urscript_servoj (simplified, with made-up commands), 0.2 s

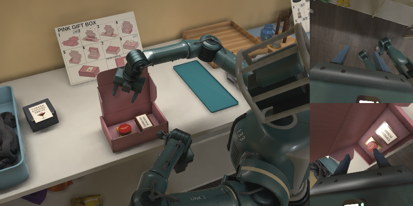R joints 110 18 -96 71 -93 87 -49, 607 -97 988, 38 -8 -92, -91 -21 -36, 68. L joints 116 45 -107 138 93 -67 48, 327 102 876, 19 -18 -97, -69 -72 0, 70. Torso joints 262. Base. Camera 40 828 1823, 33 -70 -63, -92 -39 -4
right: servoj([1.9210, 0.3149, -1.6732, 1.2392, -1.6211, 1.5132, -0.8514])
right: rq_move(98)
left: servoj([2.0291, 0.7806, -1.8731, 2.4025, 1.6156, -1.1757, 0.8430])
left: rq_move(93)
set_torso([0.262])
set_base([0.000, 0.000, 0.0000])

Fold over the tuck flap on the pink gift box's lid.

right: servoj([1.9627, 0.3388, -1.6611, 1.2808, -1.6449, 1.5168, -0.6795])
left: servoj([2.0293, 0.7796, -1.8729, 2.4027, 1.6154, -1.1758, 0.8442])
